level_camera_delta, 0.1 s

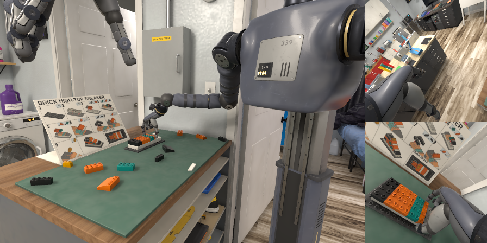R -175 309 1102, 0 100 1, -86 -1 51, 46, tips 14 5 124, 14 87 125, 6 45 63, -10 43 56, -22 42 51. L -126 -27 275, 0 100 0, 84 0 55, 96, tips 15 12 123, 21 -106 124, 4 -106 125, -13 -107 122, -28 -104 102. Base. Camera 371, 0 21 98, 100 -2 0

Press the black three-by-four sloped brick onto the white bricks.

R501485500500500500503t500498500i500502500m500500506r500498506l500499503 L500500500 B500500500
